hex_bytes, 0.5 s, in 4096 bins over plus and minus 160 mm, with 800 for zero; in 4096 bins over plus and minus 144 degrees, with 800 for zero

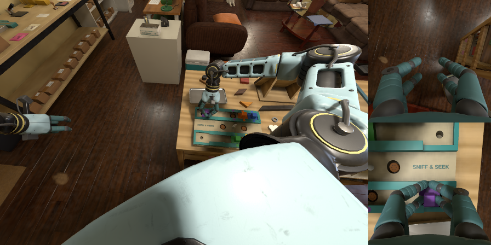R 122 542 355, -3 94 -33, -100 0 8, 0, tips 19 -10 128, 19 6 127, -19 17 131, -19 -18 130. L -494 440 226, -7 90 42, 99 0 17, 32, tips 19 24 131, 19 -23 131, -19 -24 131, -19 24 131. Base. Camera 605, 0 88 48, 100 0 0

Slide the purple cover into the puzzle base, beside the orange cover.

8034FD7E3800800800FEC8008008008008008008008008008008008008027FD804800800800B66800800800800800800800800800800800800800800800
